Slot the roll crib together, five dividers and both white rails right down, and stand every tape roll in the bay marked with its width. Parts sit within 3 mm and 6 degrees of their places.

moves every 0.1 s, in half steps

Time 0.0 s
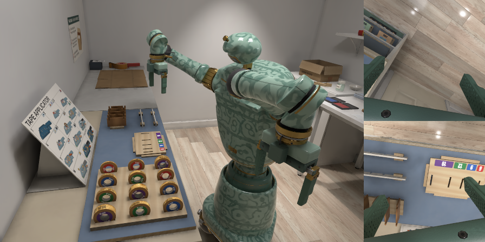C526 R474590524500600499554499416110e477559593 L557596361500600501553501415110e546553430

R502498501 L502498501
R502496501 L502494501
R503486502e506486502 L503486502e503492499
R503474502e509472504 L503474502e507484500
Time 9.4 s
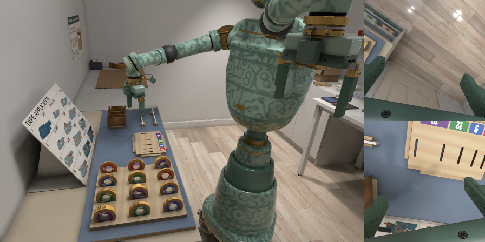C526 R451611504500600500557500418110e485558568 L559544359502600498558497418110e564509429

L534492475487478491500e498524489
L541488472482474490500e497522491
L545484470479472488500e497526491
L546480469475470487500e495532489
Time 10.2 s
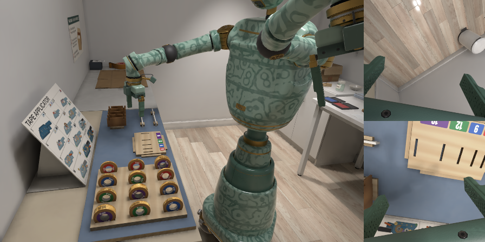C526 R451611504500600500557500418110e485557568 L577535345527591468582461458110e563522424

L523444477455472488500e502550487
R500498500 L514436480451476490500e505550486
L507428483445480496500e511554481
L499418484440486502500e520552475
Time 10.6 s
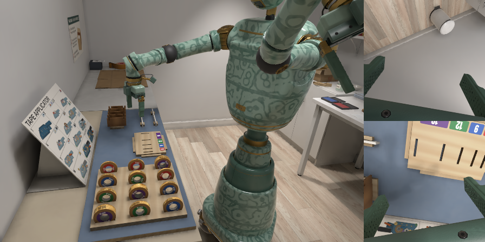C526 R451611503500600500557500418110e485557568 L580523341539576447584447487110e564533421

L487410486437492510500e530546467
L472404491434504518500e539542461
L449406496434518522500e550542457
L421416509441532522500e557536457
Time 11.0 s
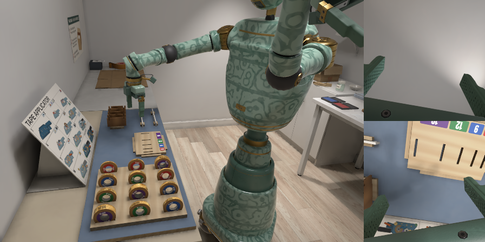C526 R451611503500600500557500418110e484558568 L576504339535547419589456512110e572542414

L390440521451546517500e557532459
L368474535465554512500e557530464
L353514547478560507500e561528464
L351554557494564501500e560524469
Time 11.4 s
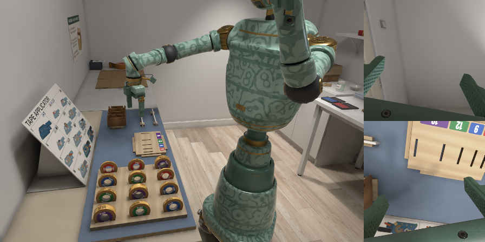C526 R451611504500600500557500418110e485558568 L547495346494519402594469489110e584548406

L360592568509562494500e561520472
L376626580521558490500e561518474
L400658589533554484500e559516478
L429682595542546478500e560512481
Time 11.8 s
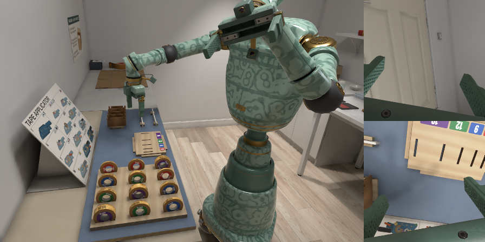C526 R451611504500600500557500418110e484558568 L520521363457532416578467448110e596552401

L463696599550538474500e557512484
L497700600553528469500e555510487
L525694600556520466500e551508489
L551680599556512466500e550504491
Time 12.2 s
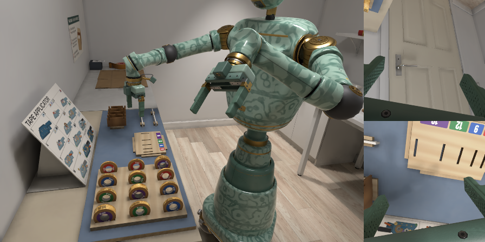C526 R451611503500600500557500418110e485557568 L517563384453568444558476422110e607555398

L572664596555506463500e547504491
L584642593552500463500e543502494
L589622586547496464500e538500495
L590598577541494465500e534498497
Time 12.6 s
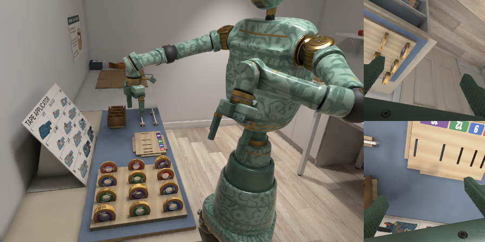C526 R451611503500600500557500418110e484558568 L534595404474593474553491415110e617556397

L584576568536492469500e528500498
L574556558531492473500e523498499
L561540545523492477500
L547526535517494483500
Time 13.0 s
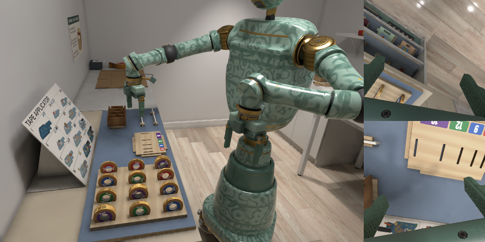C526 R451611503500600500557500418110e485557568 L549608416493600493556498417110e622556397

L532514524512496489500
L515504510
L505500503
hold
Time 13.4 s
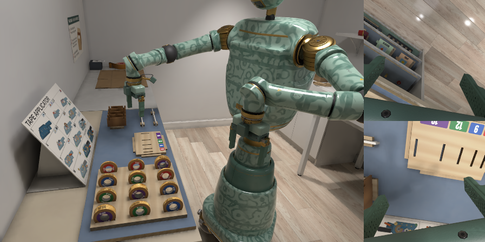C526 R451611503500600500557500418110e485558568 L555611420500600500558500418110e624556397

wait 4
L500498500
hold
hold
R502498501501498498500
hold
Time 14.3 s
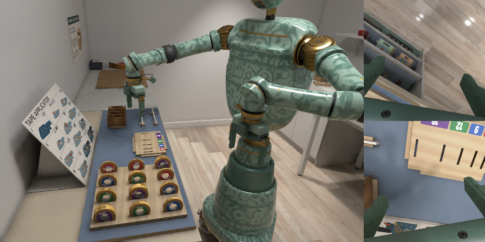C526 R451611504500600500557500418110e485557568 L554611420500600500558500418110e624556397

L502500501
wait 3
B501500499
B503501496
B507503491
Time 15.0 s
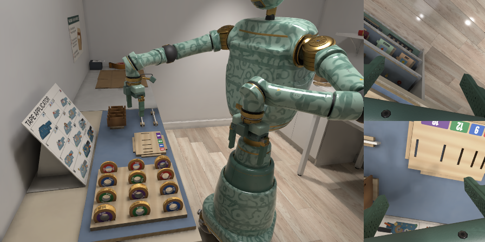C526 R450611504500600500557500418110e484557568 L554611420500600500557500418110e623556396

B510505485
B513506481
B517507477
B520508473
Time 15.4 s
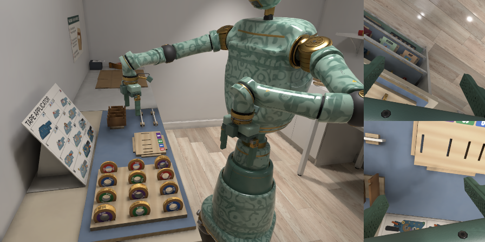C526 R447611507500600500553500415110e483557569 L546611418500600500554500416110e612556390

B522509470
B523509467
B525510465
B526511464
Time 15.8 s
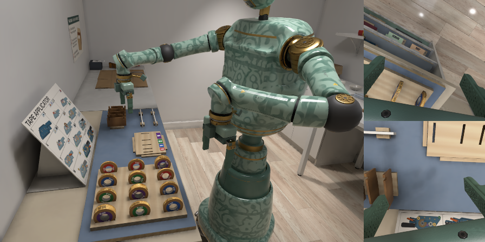C526 R438611514500600500544500410110e481557572 L527611415500600500544500410110e592556381

B527511463
B527511463
B527510464
B526510465
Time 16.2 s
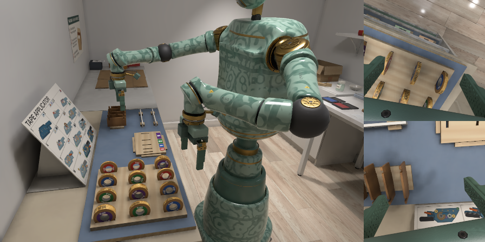C526 R429611522500600500534500406110e479557575 L508611414500600500534500406110e568556374

B524509467
B522509469
B519508473
L502498501 B516507476
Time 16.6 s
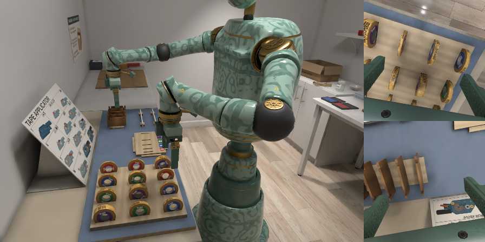C526 R423611530500600500525500403110e477557578 L491611415500600500525500403110e548556369

B514506481
B511505486
B507503490
hold
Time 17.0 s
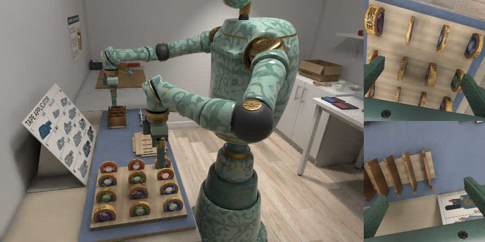C526 R420611534501600500521500402110e477557580 L483611416500600500521500402110e537556368

hold
hold
hold
hold
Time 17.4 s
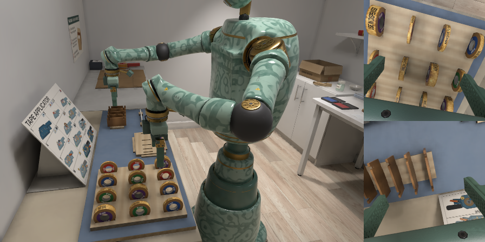C526 R421611534500600500520500402110e477557580 L483611416500600500521500402110e537556368

hold
hold
R502520497500500500460
R502546494500500500460
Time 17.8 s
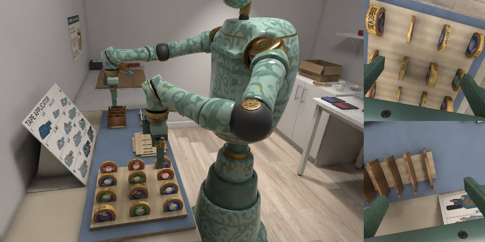C526 R420612534500600500521500402099e477558579 L483611416500600500521500402110e537556368

R501566491500502500460
R501570491499502502460
R503558492499500502461
R503536495
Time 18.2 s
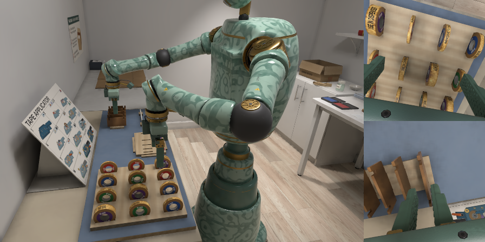C526 R421626532501600500520499402020e478565576 L483611416500600500521500402110e537556368

R501516498
hold
hold
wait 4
R501496498
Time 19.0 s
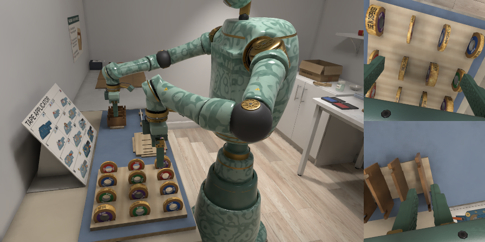C526 R421628532500600499520499402020e478566575 L483611416500600500521500402110e537556368

hold
R502498501
R502500501
R502502501
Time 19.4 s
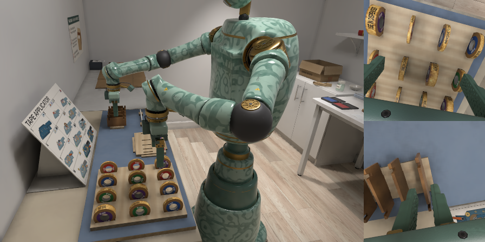C526 R421628532500600499520499402020e478566575 L483611416500600500521500402110e537556368

R500512500
R502522501
R502532501
R500534500
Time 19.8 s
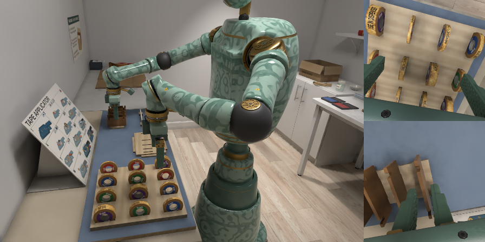C526 R421634532500600500520499402020e479568574 L483611416500600500521500402110e537556368

R501528503
R502518501499502502500
hold
hold
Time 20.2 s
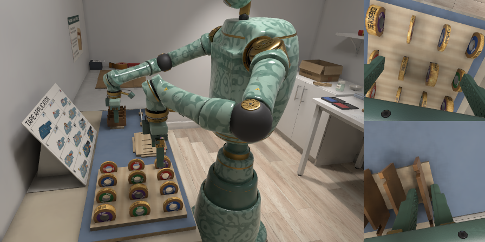C526 R421637532500600499519499402020e480570573 L483611416500600500521500402110e537556368

R500500500
R500500500500500500480
hold
hold
hold
